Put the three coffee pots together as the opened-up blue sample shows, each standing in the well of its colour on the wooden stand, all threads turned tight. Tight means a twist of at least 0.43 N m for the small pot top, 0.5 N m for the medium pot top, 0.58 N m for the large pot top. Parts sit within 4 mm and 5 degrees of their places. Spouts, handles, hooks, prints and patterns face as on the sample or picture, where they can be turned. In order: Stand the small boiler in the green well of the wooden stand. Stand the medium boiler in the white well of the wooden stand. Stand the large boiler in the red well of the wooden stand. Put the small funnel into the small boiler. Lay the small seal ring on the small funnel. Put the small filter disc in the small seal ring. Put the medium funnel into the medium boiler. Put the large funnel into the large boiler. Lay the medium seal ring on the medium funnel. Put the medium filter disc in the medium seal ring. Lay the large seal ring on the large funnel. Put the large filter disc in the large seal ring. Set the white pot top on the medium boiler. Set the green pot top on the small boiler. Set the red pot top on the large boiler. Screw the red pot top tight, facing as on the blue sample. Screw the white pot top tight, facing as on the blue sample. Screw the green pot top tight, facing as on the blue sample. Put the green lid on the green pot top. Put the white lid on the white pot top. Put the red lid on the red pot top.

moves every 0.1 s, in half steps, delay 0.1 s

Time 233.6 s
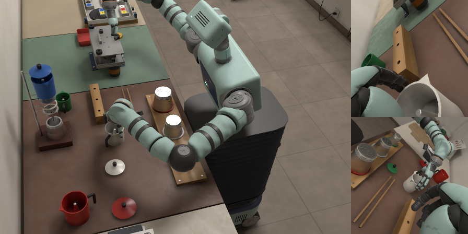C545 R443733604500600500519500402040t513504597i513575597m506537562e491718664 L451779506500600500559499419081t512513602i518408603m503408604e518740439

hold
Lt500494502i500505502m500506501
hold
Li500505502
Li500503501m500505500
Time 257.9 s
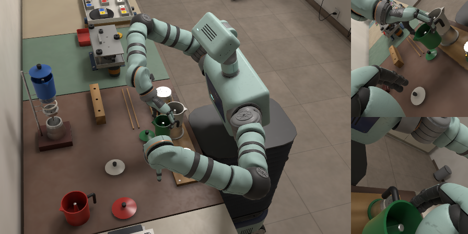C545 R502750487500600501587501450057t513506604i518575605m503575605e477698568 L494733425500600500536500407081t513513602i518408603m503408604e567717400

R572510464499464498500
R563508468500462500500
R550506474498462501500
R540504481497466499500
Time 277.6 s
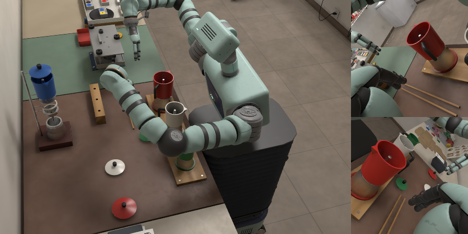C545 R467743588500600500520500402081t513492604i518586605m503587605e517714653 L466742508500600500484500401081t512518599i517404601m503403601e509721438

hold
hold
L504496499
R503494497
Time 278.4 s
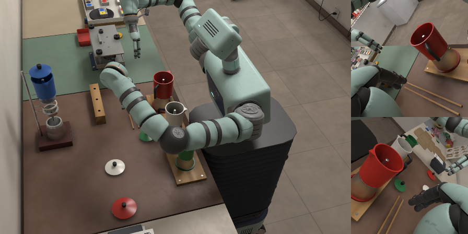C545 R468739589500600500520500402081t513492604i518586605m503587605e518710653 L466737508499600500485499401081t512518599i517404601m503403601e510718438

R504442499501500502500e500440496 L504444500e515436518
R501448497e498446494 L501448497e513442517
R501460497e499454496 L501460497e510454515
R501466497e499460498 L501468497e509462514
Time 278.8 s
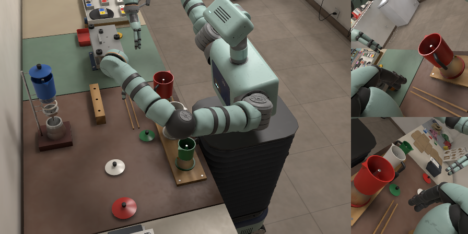C545 R468727589499600500520500402081t513492604i518586605m503587605e519698653 L467726508499600500485499401081t512518599i517404601m503403601e514704441

R501464497e497464497 L501464497e509460514
R502466499e496468500 L502468499e509462512
R504464499e493474498 L504466500e508462514
R503466497e491476499 L504466499e508464514
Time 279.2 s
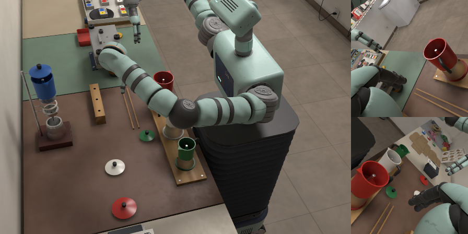C545 R468720589499600500520500402081t513492604i518586605m503587605e519690653 L466719508499600500485500401081t512518599i517404601m503403601e516695444

R501466497e491472499 L501464497e508460514
R499464498499500498500e493468498 L500464496e508454516
R501470497e493470498 L501472497500500500500e508458514
R501482497e493484498 L501484497e504474511
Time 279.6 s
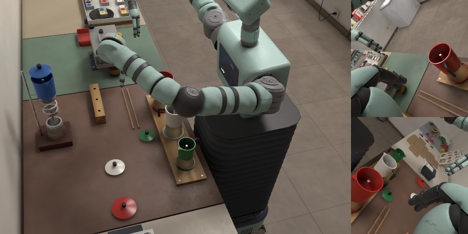C545 R468713589500600499520500402081t513492604i518586605m503587605e518683653 L466711508499600500485499401081t512518599i517404601m503403601e519685446

R499494498e493500498 L501496497e500490506
hold
R501496497
hold
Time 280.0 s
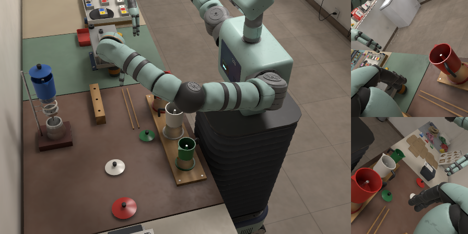C545 R467712589500600500520500402081t513492604i518586605m503587605e517681653 L465711508500600499485499401081t512518599i517404601m503403601e519682447

L506494500500500500500
L506494500 B498498500
B491492500
B482483500
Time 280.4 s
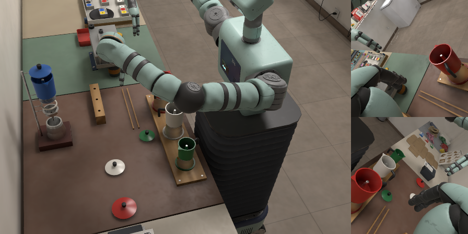C545 R468712589500600500520500402081t513492604i518586605m503587605e518681653 L466711508500600500485500401081t512518599i517404601m503403601e520681448

B473473500
B466466500
R508498516 B460461500
B458459500
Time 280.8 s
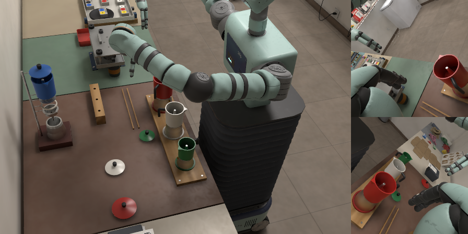C545 R477712605500600500520500402081t513492604i518586605m503587605e526681667 L475711524500600500485500401081t512518599i517404601m503403601e527681461

B458459501
B461461501
B466466500
B473474500
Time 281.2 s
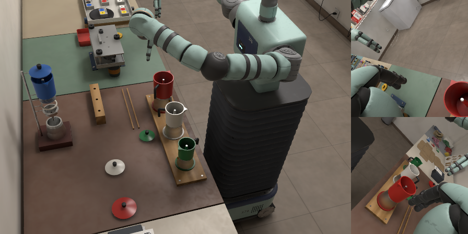C545 R489712628500600499520499402081t513492604i518586605m503587605e538681689 L488710547500600499485499401081t512518599i517404601m503403601e540682484

B482483500
B492492500
hold
hold
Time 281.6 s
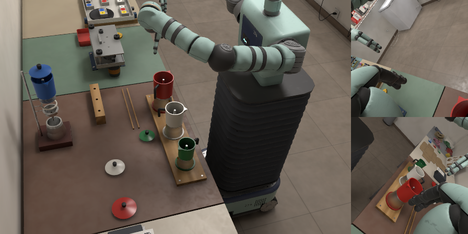C545 R494712636500600499520499402081t513492604i518586605m503587605e543681699 L492710555499600499485499401081t512518599i517404601m503403601e546682494

hold
L507494506500500500500
hold
hold
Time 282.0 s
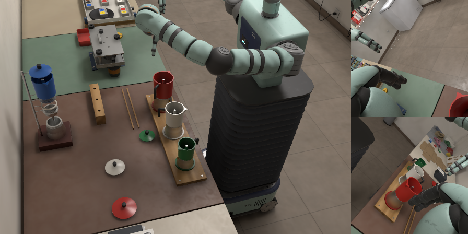C545 R493712635500600500520500402081t513492604i518586605m503587605e543681699 L491711554500600500485500401081t512518599i517404601m503403601e545682494

hold
hold
hold
hold
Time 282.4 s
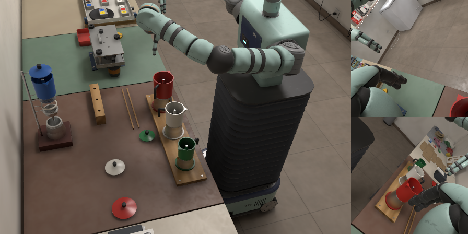C545 R493712635500600500520500402081t513492604i518586605m503587605e543681699 L492711554500600500485500401081t512518599i517404601m503403601e546682494

R508498499499498498500
R515504494494496496500
R526510484488490490500
R537516473482484481500
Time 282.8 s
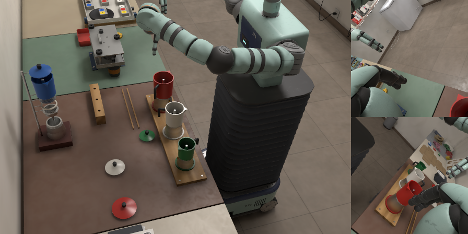C545 R495713634503600496523496403081t513492604i518586605m503587605e544681699 L492711554500600500485500401081t512518599i517404601m503403601e546681494

R548520464475482473500
R557518459464482469500
R565514456456482463500
R566506455449486457500
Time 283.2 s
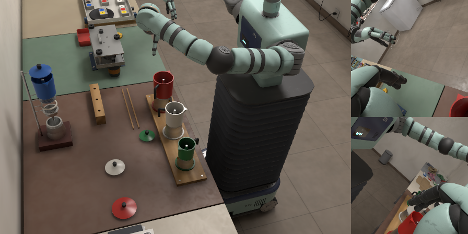C545 R506718625525594476532468411081t513492604i518586605m503587605e543684700 L491711554500600500485500401081t512518599i517404601m503403601e546682494

R561496457444496453500
R549488460438506449500
R533484464436518445500
R510484470439532440500
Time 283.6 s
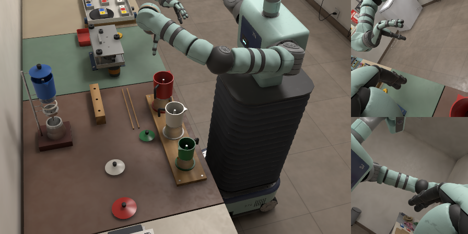C545 R519716615553560440513424436081t513492604i518586605m503587605e543690701 L492711554500600500485500401081t512518599i517404601m503403601e546682494

R486492480446544437500
R467508491456556435500
R454528503466564434500
R447552514479566433500
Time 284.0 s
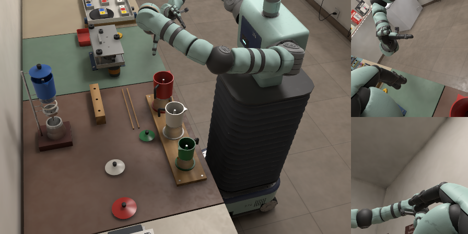C545 R513715611540506408456414475081t513492604i518586605m503587605e544697703 L492711554500600500485500401081t512518599i517404601m503403601e546682494

R447578524493566430500
R458598531503562430500
R476612537511556434500
R493618539516548436500
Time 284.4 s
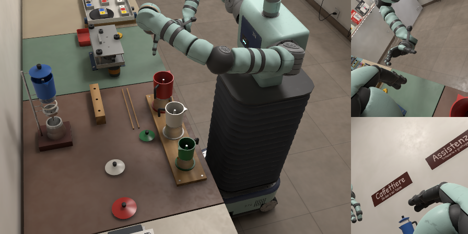C545 R501733617491494401415448511081t513492604i518586605m503587605e548703706 L492711554500600500485500401081t512518599i517404601m503403601e546682494

R511614539520540439500e523518510
R524602534520532445500
R530586529517524455500
R531568525514518463500
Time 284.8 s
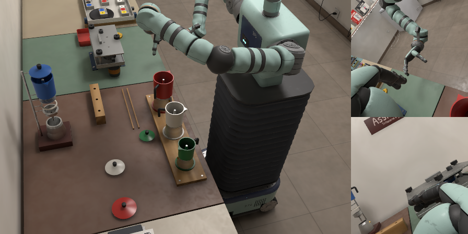C545 R503759625465517408407486533081t513492604i518586605m503587605e553707708 L492711554500600500485500401081t512518599i517404601m503403601e546681494

R528548517511512472500
R518526508507506485500
R507508502504502494500
hold
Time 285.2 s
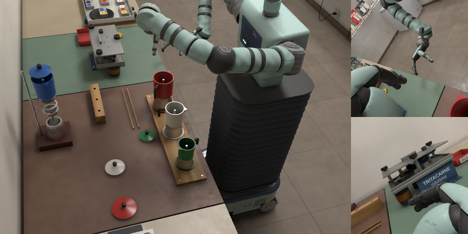C545 R507769629462529412408500540081t513492604i518586605m503587605e554708708 L492711554500600500485500401081t512518599i517404601m503403601e546681494

R502496499500500500500
hold
R504496499t500499500i500501500m500501500 L504498499t500498500i500500499m500502501
R509498484t500494497i500507497m500507498 L506510500500492500500
R514502463t500491496i500509496m500509497e501542497 L509526501500484500500
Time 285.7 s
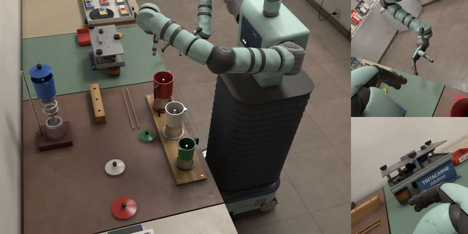C545 R508769628462529412408500540081t513491604i518587605m503588605e554708708 L492711554500600500486500401081t513517599i517405602m503403601e546681494

R519506443m500507497 L513542499500480500500i501498499
R524510429 L515556499500480500500
R530510416 L515566501501480502500
R533514406 L519576504503478501500i500498498
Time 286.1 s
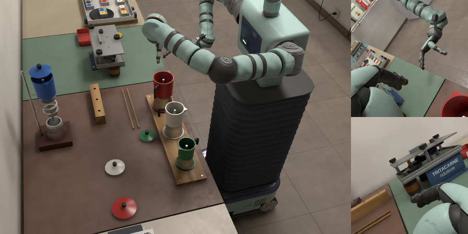C545 R512772615462529412408500540081t513483600i518592603m503595602e554721706 L494722555500600499501499400081t512516599i518407602m503404602e547687487

R533514402 L518574502502478499500i500498498
R534514404i500504498 L515564501500480500500i500498498
R532514411 L513550501500480500500i500497498
R529512418t500500499 L511540502500480500500
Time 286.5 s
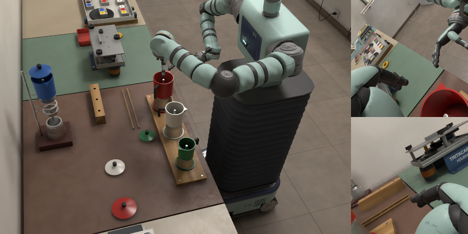C545 R518776594462529412408500540081t513483600i518592603m503596602e554747695 L497738555500600500517500402081t512516599i518408603m503404602e550696481

R524508433i500503498 L509524501500488500500
R519506450i500503498 L504506500500496500500
R513502472i500503498
L502496499
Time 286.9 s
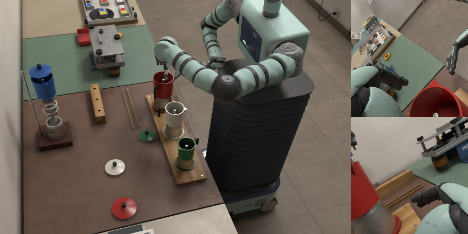C545 R523778580462529412408500540081t513483599i517593603m503596602e557762682 L498743555500600500525500403081t512516599i518408603m503404602e551699479

R502498499
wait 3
Li500497498
R501498502 L501498502i500497498
Li500497498
